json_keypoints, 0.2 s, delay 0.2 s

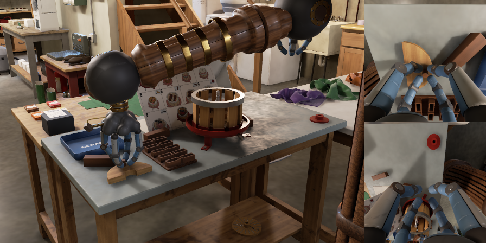R 496 -321 330, 1 0 -100, -64 77 -1, 31, tips 0 -25 179, 25 0 178, 0 25 179, -25 0 179. L 584 451 42, 0 0 -100, 76 65 0, 24, tips 0 21 179, 22 0 179, 0 -22 179, -22 0 179. Camera -432 1005 605, 73 -58 -35, -63 -78 -1
{"right": {"points": [495.3, -320.8, 450.0, 512.3, -340.5, 330.2, 480.1, -301.6, 329.8], "thumb": [0.0, -24.9, 178.9], "index": [24.8, 0.0, 178.3], "middle": [0.0, 25.2, 178.8], "ring": [-24.8, 0.1, 179.1]}, "left": {"points": [584.7, 450.4, 162.3, 600.9, 465.1, 42.3, 567.4, 436.4, 42.4], "thumb": [0.0, 21.4, 179.1], "index": [22.1, 0.1, 179.3], "middle": [-0.1, -22.4, 179.1], "ring": [-22.1, -0.3, 178.9]}}

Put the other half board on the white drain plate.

{"right": {"points": [495.1, -320.8, 450.1, 512.1, -340.5, 330.2, 480.0, -301.6, 329.9], "thumb": [0.0, -25.5, 179.6], "index": [25.1, 0.1, 178.5], "middle": [-0.3, 24.9, 178.8], "ring": [-24.7, 0.2, 179.2]}, "left": {"points": [583.8, 450.6, 161.4, 593.9, 459.9, 41.4, 573.5, 442.4, 41.4], "thumb": [0.0, 11.7, 179.3], "index": [12.9, 0.1, 179.5], "middle": [-0.1, -13.1, 179.4], "ring": [-13.5, -0.3, 179.2]}}
